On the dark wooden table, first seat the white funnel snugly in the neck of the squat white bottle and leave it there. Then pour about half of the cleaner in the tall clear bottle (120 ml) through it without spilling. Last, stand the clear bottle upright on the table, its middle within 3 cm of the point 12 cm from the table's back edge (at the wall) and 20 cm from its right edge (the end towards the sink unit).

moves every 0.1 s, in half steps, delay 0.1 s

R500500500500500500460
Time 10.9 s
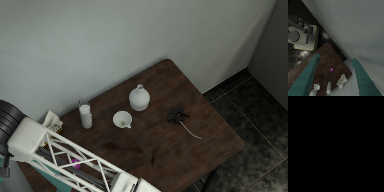C559 R425824360500600500402500518190e535766311

R504502504500500500460
R507504509500500500460
R516510523500498500500
R527522540500496500500
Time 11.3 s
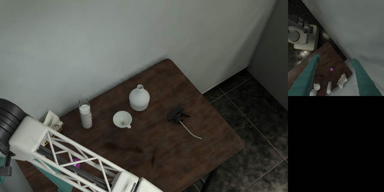C559 R427825362500600500401500517184e536766312

R541532560500496500460
R552538577500494500460
R557542585502494500460
R559546587502494500460
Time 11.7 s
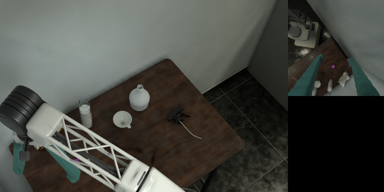C559 R436832376500600499401500513153e542764315

R559546587502494500466
R559548591502494500500
R559544589504492500500
R559544589504492498500
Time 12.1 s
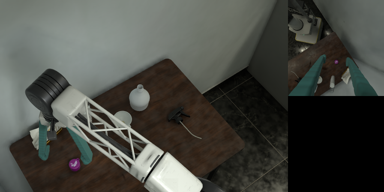C559 R448843395500600498400500509117e550762322

R559546587504494498500
R559548589504494498500
R561546587504494498500
R557546589504494498500
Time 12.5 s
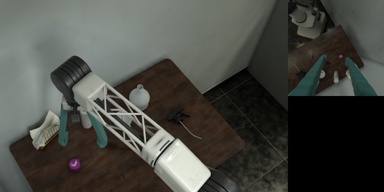C559 R461853414500600499400500503115e555762329

R557546589504494498500
R559546589502494500500
R559548587502492498500
R559548589504492498500
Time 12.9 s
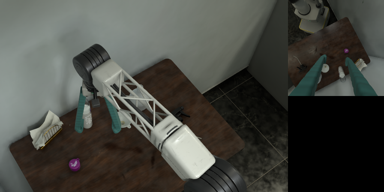C559 R473863434499600498400499498115e559764338

R559546587504494498500
R559546589504494498500
R553550585502494498500
R550550576502494498500
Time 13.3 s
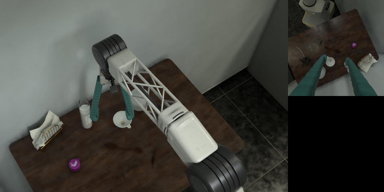C559 R487875455500600499400499492115e562769352

R541558562504496498500
R531564543504498498500
R518564526
R507560511502498500500
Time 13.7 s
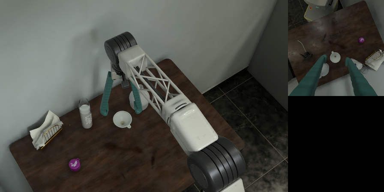C559 R494887465500600499400500490115e563772358

R502540502
R500524500
R500510500
R500504498
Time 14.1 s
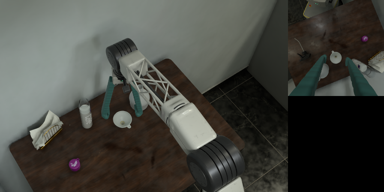C559 R494895466500600500401500490115e563773359

hold
hold
R502500500
R502506500
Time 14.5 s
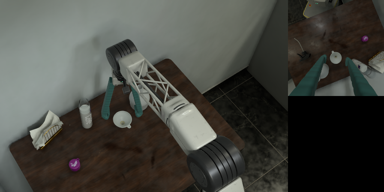C559 R494896466500600500401500490115e563772359

R500516500
R500536498
R502550498
R504554498
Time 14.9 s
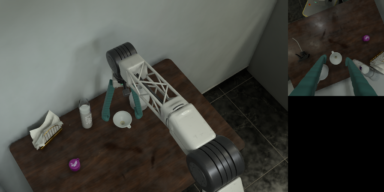C559 R494903466500600500401500490115e562773359

R502548498
R502532498
R500516500
hold
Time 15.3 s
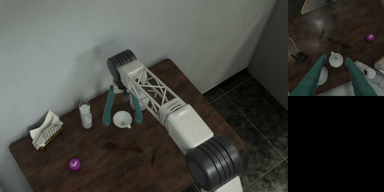C559 R495910466500600500401500490115e562774360

R500502500
R502498500500500500461
hold
R500500500
hold
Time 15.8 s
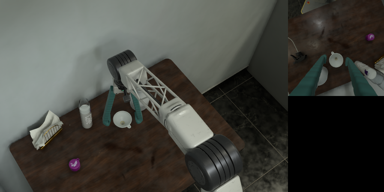C559 R495911466500600500401500490115e562774361

hold
hold
hold
hold
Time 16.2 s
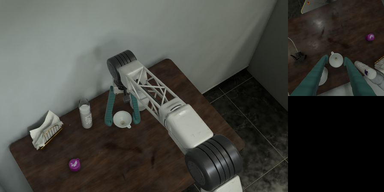C559 R495911466500600500401500490090e562774361

hold
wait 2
R500498500500500500495
hold
hold
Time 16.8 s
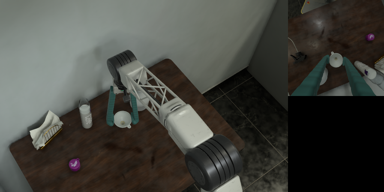C559 R495911466500600500401500490079e562774361

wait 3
R500494498
R500486500
R502470502502502500500
R504456502500504500500
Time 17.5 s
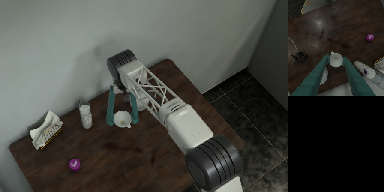C559 R495909466500600500401500490079e562774360

R507432509500510500500
R511416517500516500500
R516404523500524500500
R519400532500530500500
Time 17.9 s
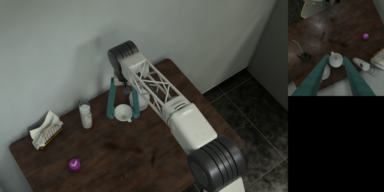C559 R496893468499600501400499499079e564772359

R523400536498532498500
R525406538498534498500
R530424547500536498500
R536444555500536500500
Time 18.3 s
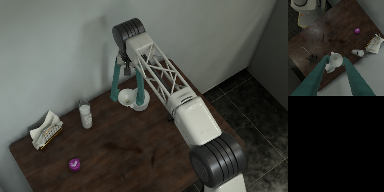C559 R500874475500600500402500521079e565775364

R539472565500536500500
R542490570500536500500
R541504564500530498500
R534508553500524498500
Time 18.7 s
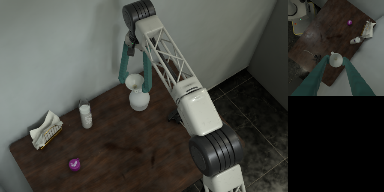C559 R508866488499600500411499546079e566782375

R521506534502516498500
R510504519502508498500
R505498506
R502500502
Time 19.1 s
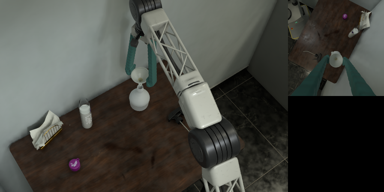C559 R514867496500600500418500557079e567787382

hold
hold
R500504500
R500510500
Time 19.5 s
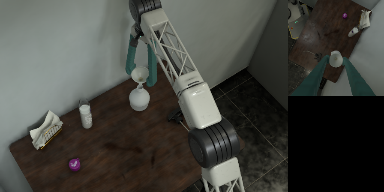C559 R514867497500600500418500557079e566787382

R502522500502500502500
R502532500
R500538500
R500542500
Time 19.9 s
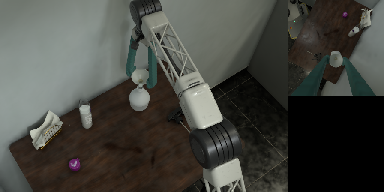C559 R514872497500600501418499557079e568786381

R500538498
R500530500
R500520500
R502512500
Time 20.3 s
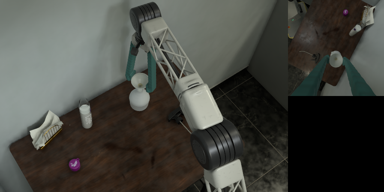C559 R514880497499600501418499557079e568784379

R502508498
hold
R500500500
hold
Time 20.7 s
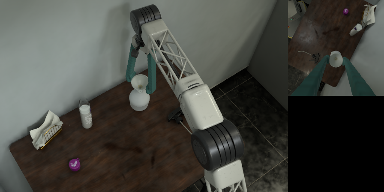C559 R514882497499600501418499557079e568784379

hold
R500500500500500502529
hold
hold
hold
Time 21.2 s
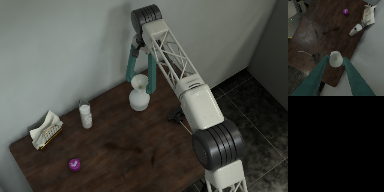C559 R514882497499600501418498557084e569784379

hold
hold
hold
hold
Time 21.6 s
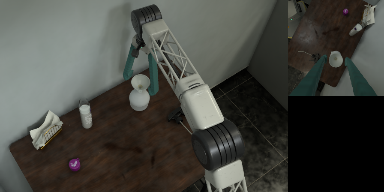C559 R514882497499600501418498557108e569784379

R500496500
R500490500
R500474500
R502456500
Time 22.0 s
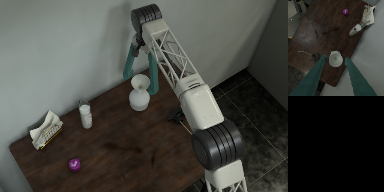C559 R514880497499600501418498557108e569784379

R500438498500502500500
R498426496500502502500
R493428491497506508482
R487442485493512515500
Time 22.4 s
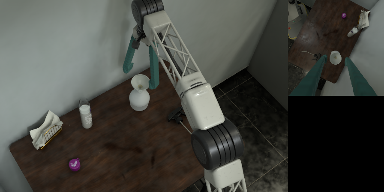C559 R513866496497600501419497558108e568784380

R478466474490520525500
R471488465487528533500
R467500459485532541500
R463510457484536547500
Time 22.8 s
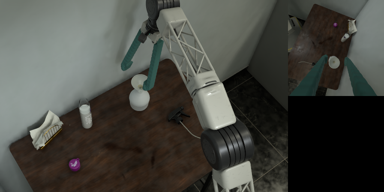C559 R508861490478598496431488572098e575781378

R462510455484538547500
R462510453484536547500
R460514455484536547500
R462512455484538547500
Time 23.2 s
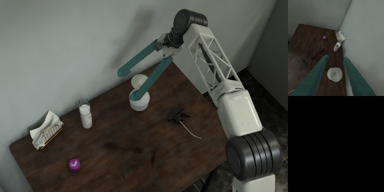C559 R499863480446584495459479589090e590769364

R464512455484538547500
R464512455484536545500
R465514457482536543500
R465514459483534541500
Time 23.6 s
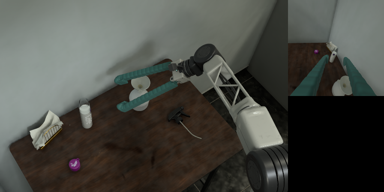C559 R491866471420560504492482598090e600759349

R467516461485532537500
R465524465487528533500
R464534473488524529490
R465552487490516521500
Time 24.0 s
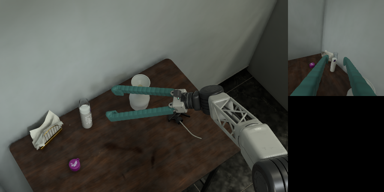C559 R483870463409538520519494598090e602755340

R462566497495510512500
R461578505
R465576507498500502500
R471570508
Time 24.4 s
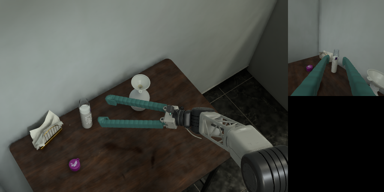C559 R475885462408531525526499596080e597759348

R478552504
R486530503
R494516501
hold
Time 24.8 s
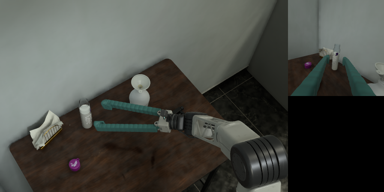C559 R471895463408530524526500597080e592764358

hold
R500498500
hold
R498500500
R492502501
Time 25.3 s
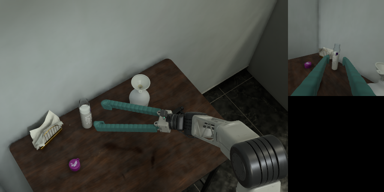C559 R471895464408531524526500597080e592765358

R480506504
R463510509
R451516514
R445520515
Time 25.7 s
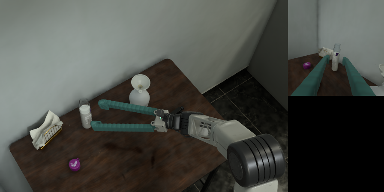C559 R466897465408531524526500597080e589766360

R445518515
R455514512
R467510507
R482504504
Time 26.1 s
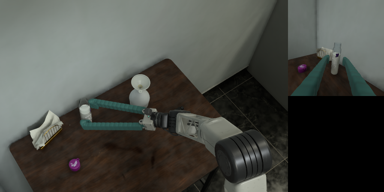C559 R455901468408531524525500597080e582770364

R492502503
hold
hold
R502500498500500500463
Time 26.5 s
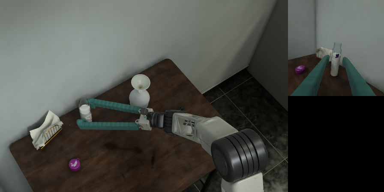C559 R452901469408531524526500597080e580771365

hold
hold
hold
hold
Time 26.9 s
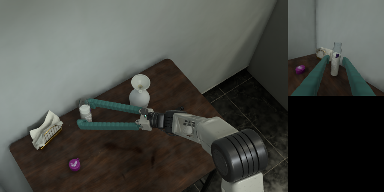C559 R452902468408531524526500597077e580771365

hold
hold
hold
hold
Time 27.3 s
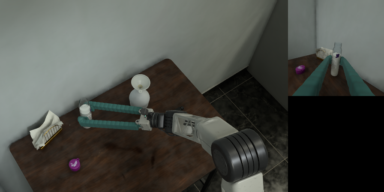C559 R452902468408531524526500597048e580771365

hold
R500500500500500500494
hold
hold
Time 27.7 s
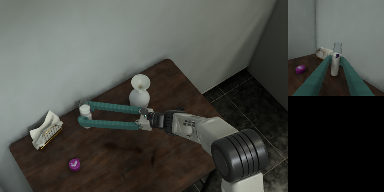C559 R452902468408531524526500597048e580771365

hold
hold
R502496500
R504490500
